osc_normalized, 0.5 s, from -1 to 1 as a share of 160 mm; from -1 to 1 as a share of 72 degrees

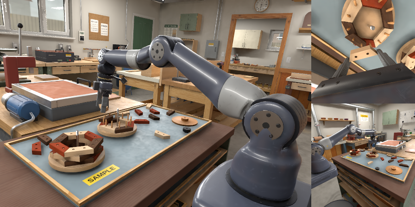R 748 -22 999, 6 12 -99, -92 40 0, 83. Base. Camera -10 536 1286, 60 -75 -27, -77 -64 7

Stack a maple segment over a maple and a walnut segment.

[-0.465, 0.037, 0.020, 0.091, 0.038, 0.574, -0.33, 0.000, 0.000, 0.000]
